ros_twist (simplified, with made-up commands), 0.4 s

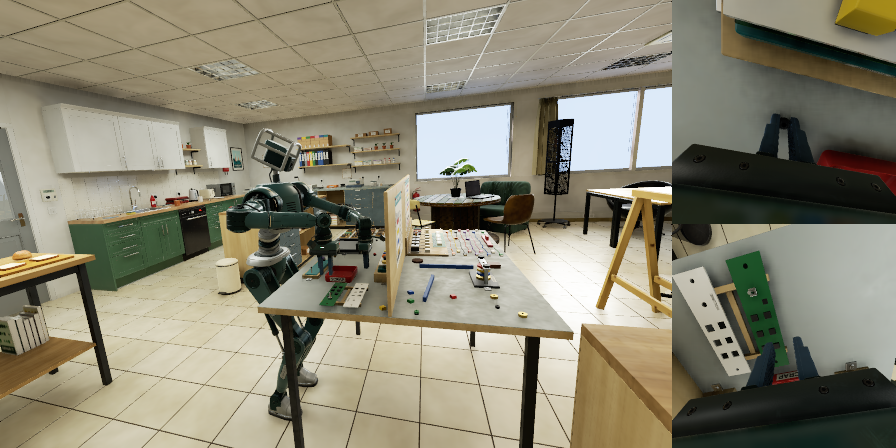R 396 -364 93, 0 0 -100, -100 0 0, 26. L 493 -44 12, 0 0 -100, 0 -100 0, 13. Base. Camera 774 -1420 492, -29 94 -19, 96 28 -7

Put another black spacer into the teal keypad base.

right_twist: {linear: {x: 0.000, y: 0.000, z: 0.000}, angular: {x: 0.00, y: 0.00, z: 0.00}}
right_gripper: {position: 0.026}
left_twist: {linear: {x: -0.002, y: -0.001, z: 0.034}, angular: {x: 0.00, y: 0.00, z: 0.04}}
left_gripper: {position: 0.000}
cmd_vel: {linear: {x: 0.000, y: 0.000}, angular: {z: 0.000}}
